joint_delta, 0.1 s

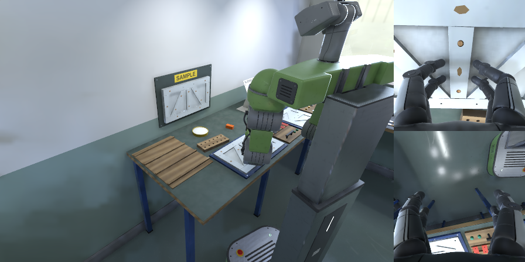R joints 80 -19 90 44 116 152 -54, 150 -602 129, 0 0 -100, 0 100 0, 126, tips 18 -74 147, 18 74 147, -18 74 147, -18 -74 147. L joints -41 5 31 80 115 153 81, 407 -88 30, 0 0 -100, -26 97 0, 51, tips 19 32 146, 18 -34 146, -18 -34 146, -18 33 146. Torso joints 682. Base. Camera -414 728 809, 76 -40 -51, -47 -88 0

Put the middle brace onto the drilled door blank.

Ri500500500 L501499506496495506494499t500500500i500501500m500501500r500503501 B500500500
